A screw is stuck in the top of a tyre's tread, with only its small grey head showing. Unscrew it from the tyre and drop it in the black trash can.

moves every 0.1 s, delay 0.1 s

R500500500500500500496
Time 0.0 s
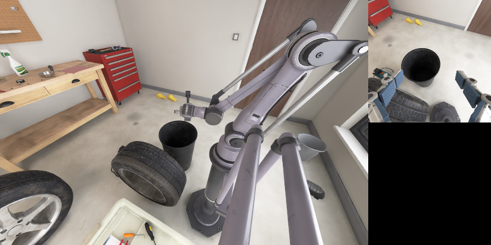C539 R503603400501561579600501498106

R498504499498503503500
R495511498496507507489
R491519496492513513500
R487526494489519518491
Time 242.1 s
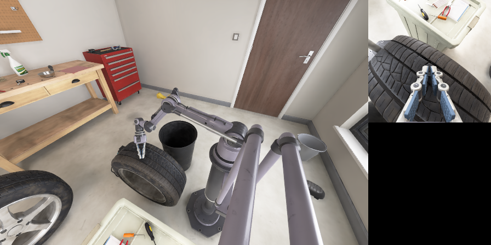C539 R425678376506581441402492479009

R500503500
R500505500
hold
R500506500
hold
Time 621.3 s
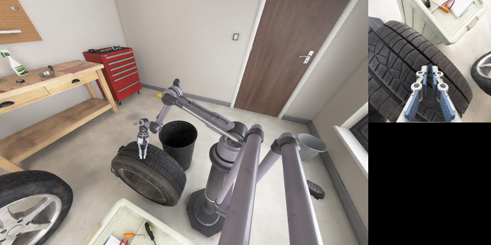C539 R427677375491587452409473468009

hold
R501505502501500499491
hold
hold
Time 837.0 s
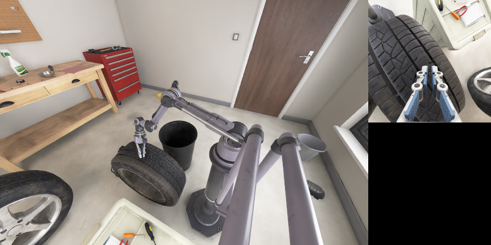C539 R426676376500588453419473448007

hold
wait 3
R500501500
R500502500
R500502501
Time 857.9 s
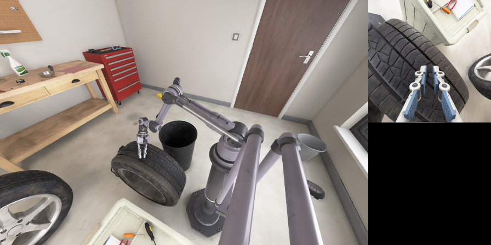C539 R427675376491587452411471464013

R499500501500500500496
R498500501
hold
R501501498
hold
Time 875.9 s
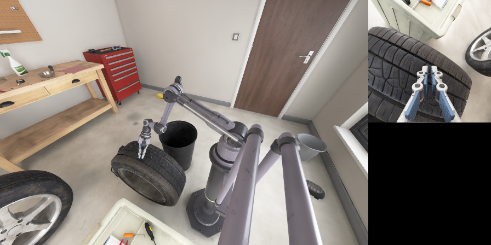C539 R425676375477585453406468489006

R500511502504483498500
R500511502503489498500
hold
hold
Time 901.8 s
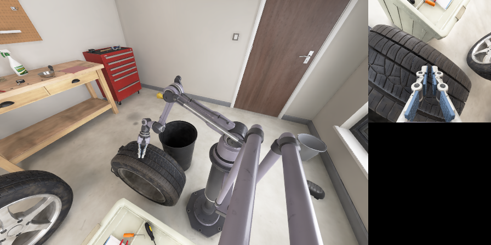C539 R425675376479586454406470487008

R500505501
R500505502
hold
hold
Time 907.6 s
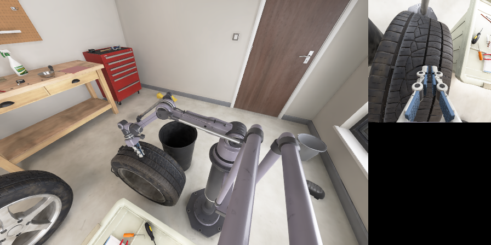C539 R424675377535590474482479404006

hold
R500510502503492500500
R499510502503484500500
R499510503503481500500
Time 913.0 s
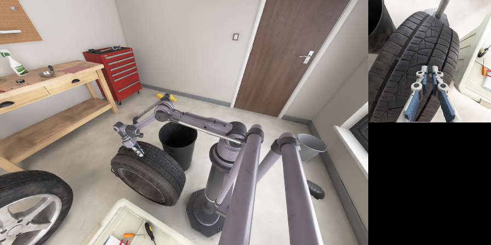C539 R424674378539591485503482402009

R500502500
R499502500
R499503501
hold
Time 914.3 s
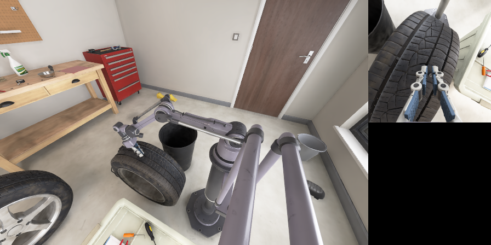C539 R424675378540590484504481402010

R500498499500500500496
R500499500
hold
hold
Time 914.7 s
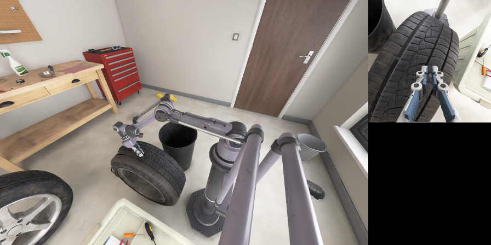C539 R424674378540591485504482402009

hold
R499500501
hold
R500500500
R501501499
R501501498
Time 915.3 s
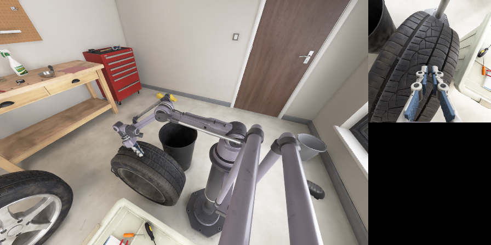C539 R424674379540591485504482402009

hold
hold
hold
R499499502
R499499503
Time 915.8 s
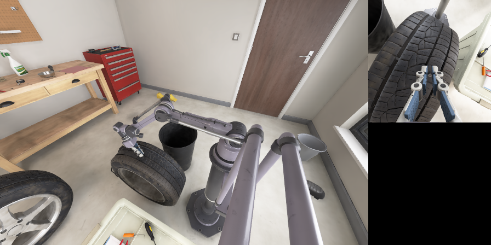C539 R424675378540591485504482402009

hold
R501500499
hold
hold
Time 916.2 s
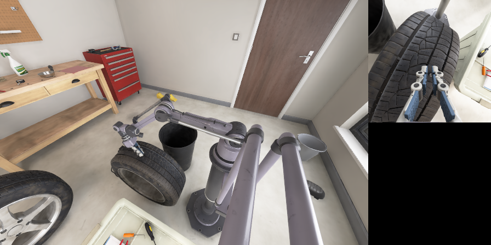C539 R424674379540591485504482402009

hold
R499500501
hold
hold
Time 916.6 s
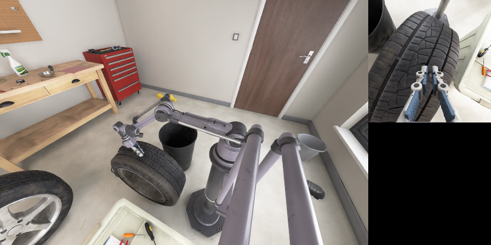C539 R424674379540591485504482402009

R501501499
hold
R500500499
hold
hold
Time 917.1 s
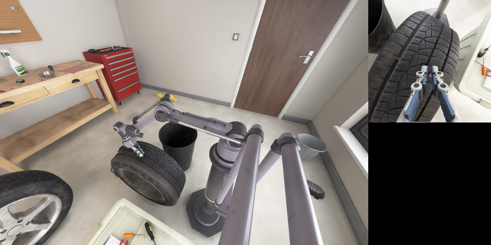C539 R424675378540591485504482402009

R500501500
hold
R500502500
hold
R499503501
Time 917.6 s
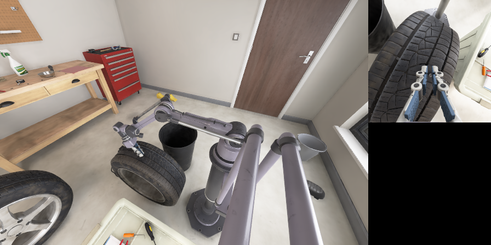C539 R424675378540591485504482402009

hold
R499504501
R499505501
hold
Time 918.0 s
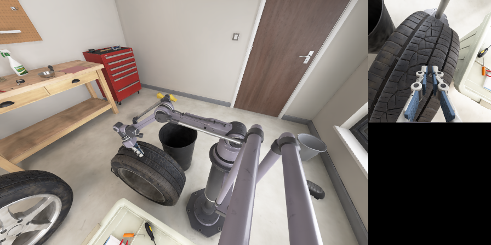C539 R424675378540590484504481402009

hold
R499501500501500501504
R500498500
R500497499501500501496
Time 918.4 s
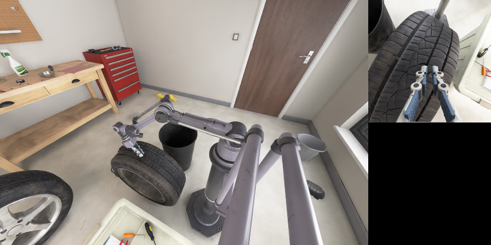C539 R424675379540590484504481402013

hold
hold
hold
R500500501
R499500501
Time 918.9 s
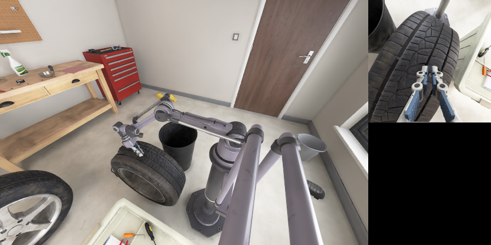C539 R424674378539591485504482402007

R500501500
R501501499
R501501499
hold
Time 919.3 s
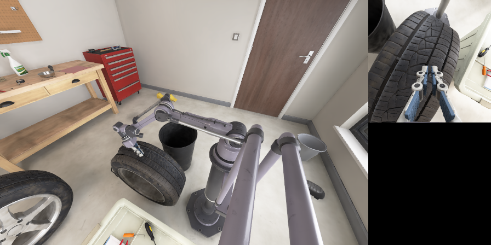C539 R424675378539591485504482402007

hold
R499499501
hold
R500500500
R501501498
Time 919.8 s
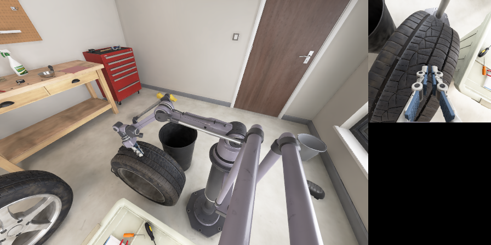C539 R423674378539591485504482402007

hold
hold
hold
R499499502
R499499503
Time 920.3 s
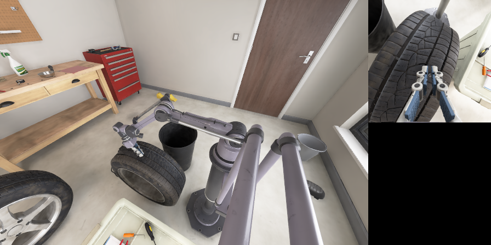C539 R424675378539591485504482402007

R500500501
R501500498
R501500498
hold
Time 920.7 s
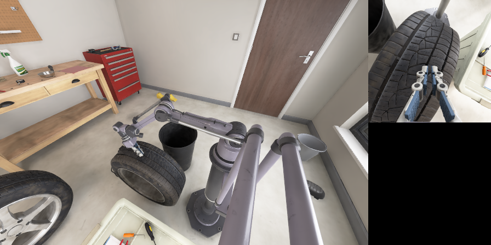C539 R424674378539591485504482402007

hold
R500501500
R500502500
R500502500
R499502500
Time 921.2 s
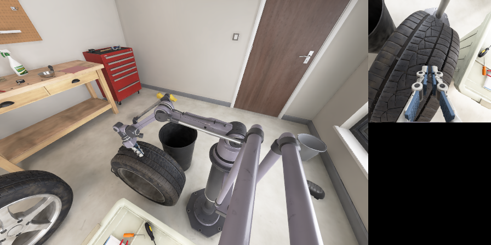C539 R424675378539591485504482402007

R499503501
R499504501
R499505501
R499505502
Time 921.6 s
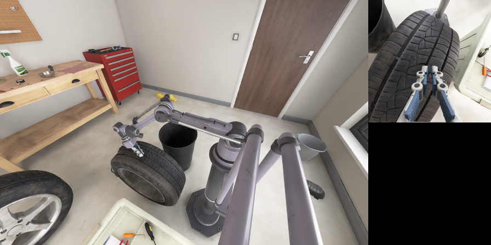C539 R424675378540591485504482402007

hold
hold
R500505501
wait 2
R500506501
R499507501501501500492
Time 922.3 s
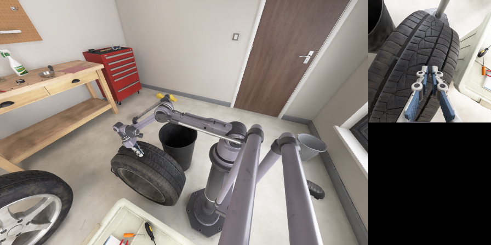C539 R423675378540591484504481402008

R499508501
R500510501501500501500
R500510501
hold
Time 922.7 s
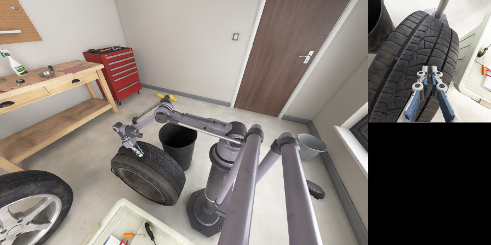C539 R423675378540590484504481402006

hold
R500510501502492501500
R500510501503484501500
R500510501503482500500
R499510502503481500500
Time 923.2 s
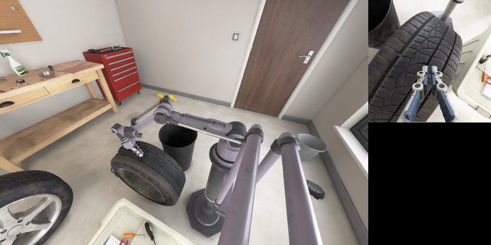C539 R423675378542590491518483403005

R499510502503481500500
R498510502503482500500
R498510502503488500500
hold
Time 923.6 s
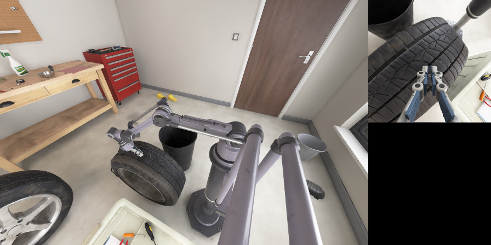C539 R422675378544590505542484410005

R500511501501499502500
R500511501
R500511501501498502500
R499511501501492501500
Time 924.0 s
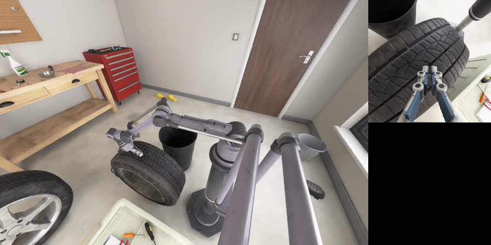C539 R422675379544590506543485411005

R499511501502485501500
R499511501502481501500
R499511501502481501500
R499511501502481500500
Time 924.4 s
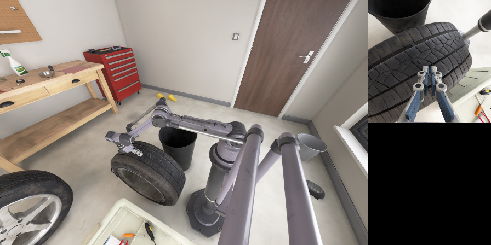C539 R422675379542589517561486422003

R499512500502482500500
R499511500501489501500
hold
R499511500499499501500
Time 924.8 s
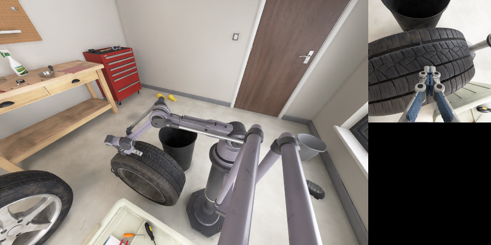C539 R422675379538588528575488435000

hold
R499510500499499502510
R499506499499500502507
R500502498
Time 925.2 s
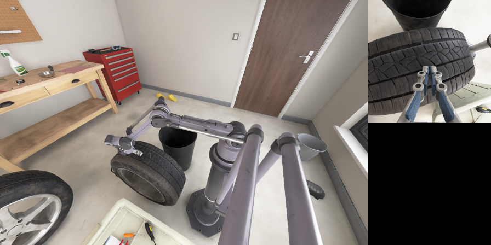C539 R421675379538588528576488436013

R499498498
R499497499500501501500
R500496500499507501500
R502497500498514500500
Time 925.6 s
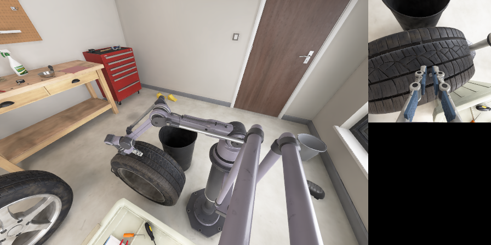C539 R421674378537589526574488434013

R502498500498517500500
R502500500498516501500
R501502500499510501500
R500503500499504500500
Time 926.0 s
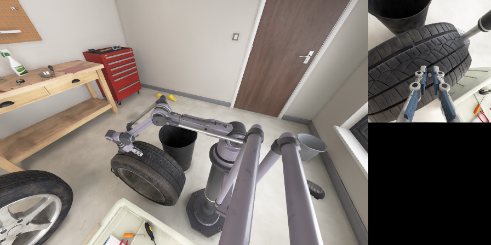C539 R422673379542590514557486419013

hold
hold
hold
R500500501500506500496
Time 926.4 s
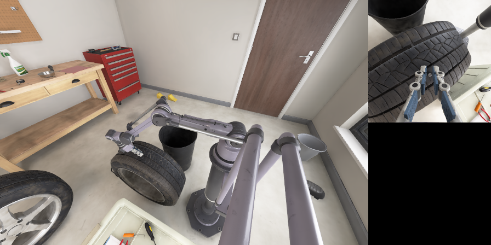C539 R422674379542590513556486418013

R500500502499512501500
R501500503498514501500
R501500502499512501500
R501500499499508501500
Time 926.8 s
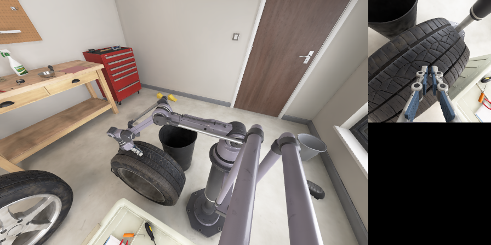C539 R422674379543590506544485411008

R501501498
R501501499500500500500
hold
hold
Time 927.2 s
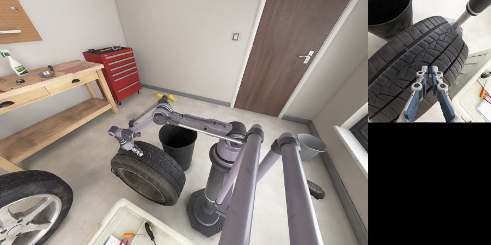C539 R423674379542591502538485409008

R500499500
R499499501
R499500500
R501501499
R501501498
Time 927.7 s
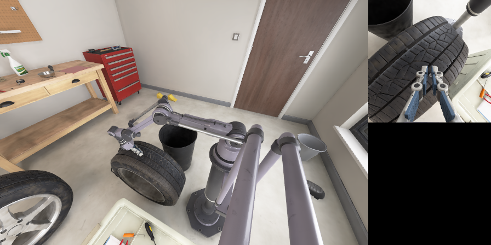C539 R422674379542591502538485409008

R500500499
hold
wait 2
R500501500
R500502500
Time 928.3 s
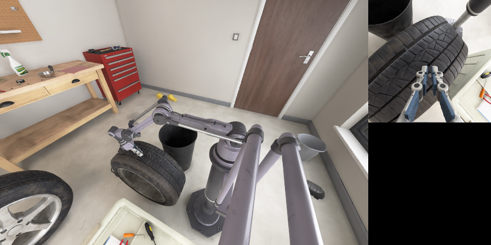C539 R423674379542591502538485409008

R500502500
R499502500
R499503501
R498504501
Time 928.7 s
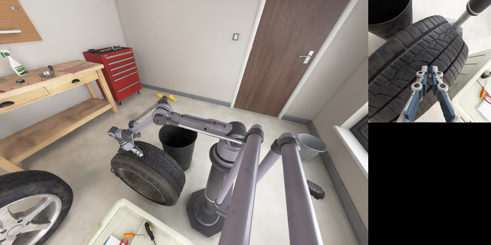C539 R423675379542591502538485409008

R498505501
hold
hold
R499501500
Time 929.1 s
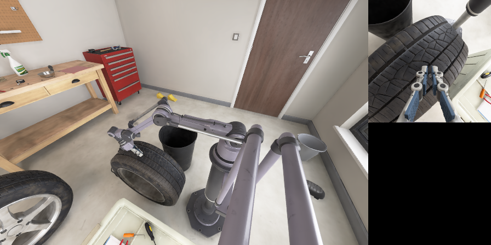C539 R422675379543590502538484409008

R499497500
R499496501
R499498502
R501500501
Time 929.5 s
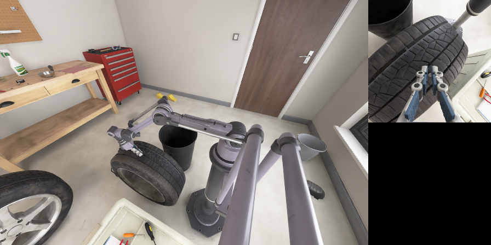C539 R422674379542591502538485409008

R502501499
hold
R500500499
hold
hold
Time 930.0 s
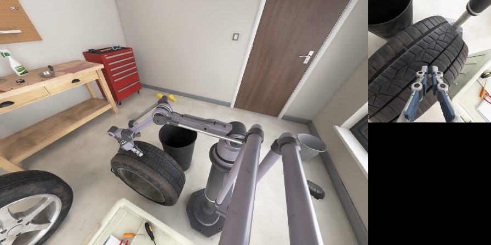C539 R422674379542591502538485409008

R499500501
R498499502
R499500501
R501501499
hold
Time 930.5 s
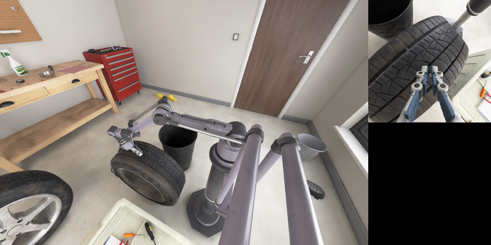C539 R422674379542591502538485409008

hold
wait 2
R500501500
R500502500
R500502500
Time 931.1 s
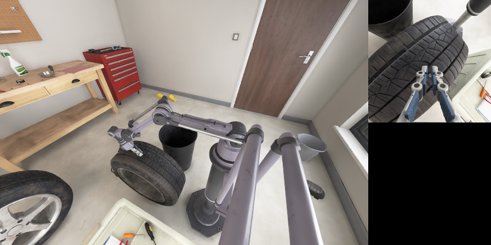C539 R422675379542591502538485409008

R499502501
R499503501
R499504501
R498505501
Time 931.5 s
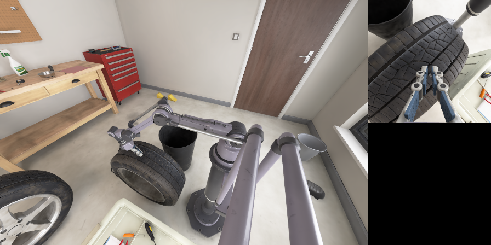C539 R422675379543590502538484409008

hold
hold
hold
hold
R499506500501500501492
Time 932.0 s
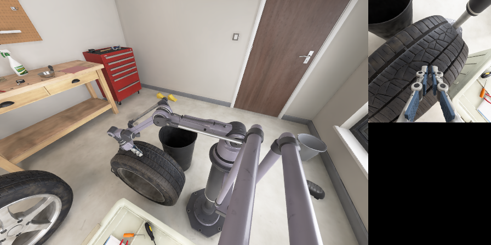C539 R422675379543590502538484409008

R500508500
R500509500
hold
hold
hold
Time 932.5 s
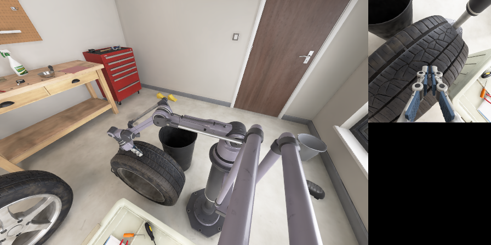C539 R422675379543590502538484409006

R500510500501492501500
R499510500502484500500
R499510500502481500500
R499509500502481501500
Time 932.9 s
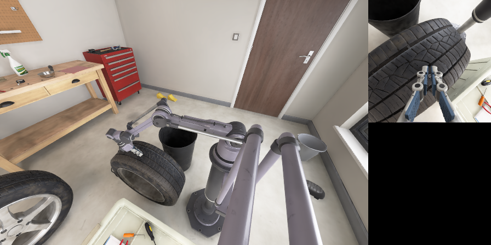C539 R421675379543590508547485413006

R498509500502481501500
R498509500502482500500
R499509500501488501500
hold
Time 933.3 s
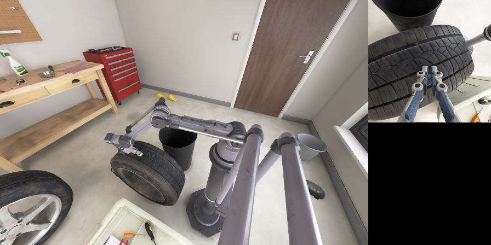C539 R421675379540589523570487430006

hold
hold
R498502497499499501510
R499499498499499501507
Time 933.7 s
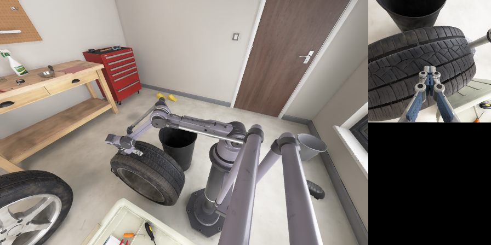C539 R421676380539589525571488431000

R499496498
R501493500499502500500
R504493500499508500500
R507496499498515501500
